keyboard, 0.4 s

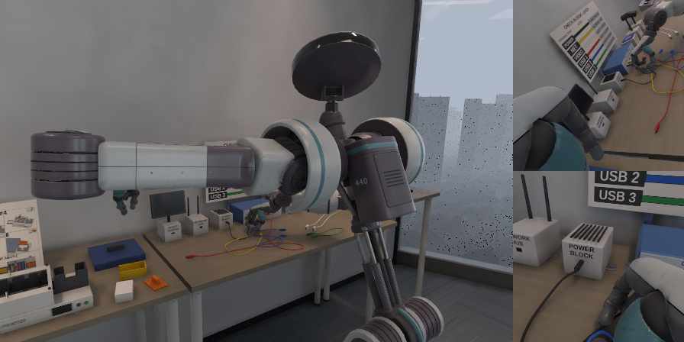R -27 603 1591, -40 88 -26, -56 -1 83, 8, tips 24 38 133, 26 79 135, 9 54 92. L -451 340 1110, 0 98 18, -31 17 -94, 9, tips 21 -37 153, 23 -79 155, 9 -54 93. Base. Camera 1425, 0 18 98, 100 0 0

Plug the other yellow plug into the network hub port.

R> d1 r13 index 0 -1 0
